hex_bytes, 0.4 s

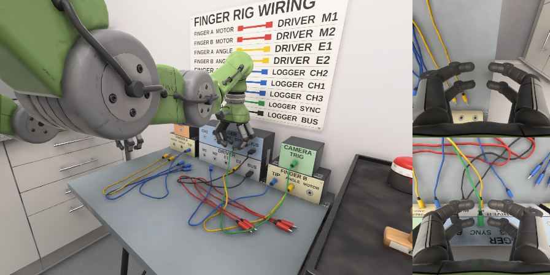R 91 251 643, 0 100 0, -77 0 64, 20, tips 19 -18 131, 18 18 130, -18 18 131, -18 -20 131. L -298 310 751, 0 100 0, -76 0 65, 21, tips 18 18 131, 18 -19 130, -18 -18 131, -18 18 131. Base. Camera 370, 0 32 95, 100 -1 0

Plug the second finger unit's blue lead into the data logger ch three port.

886B1587A95E78C143D6E80080080080080080080080080080081A8058017FF7FF800800800D4D800800800800800800800800800800800800800800800
